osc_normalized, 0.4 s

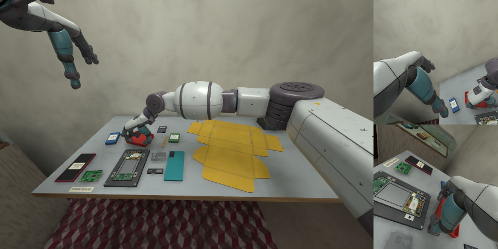R 784 161 842, 2 5 -100, 26 96 6, 31, tips 24 23 135, 24 93 137, 9 54 93. L 732 246 1190, 34 2 -94, -94 0 -34, 119, tips 22 14 152, 30 -130 154, 6 -130 154. Base. Camera 268 -13 1249, 84 -12 -52, -14 -99 0

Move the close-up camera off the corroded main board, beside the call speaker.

[-0.248, 0.166, 0.002, 0.012, -0.015, -0.021, 0.48, 0.000, 0.000, 0.000, 0.000, 0.000, 0.000, 0.000, 0.000, 0.000, 0.000, 0.000, 0.000, 0.000, 0.000, 0.000, -1.00, 0.000, 0.000, 0.000, 0.000, 0.000, 0.000, 0.000, 0.000, 0.000, 0.000, 0.000, 0.000]
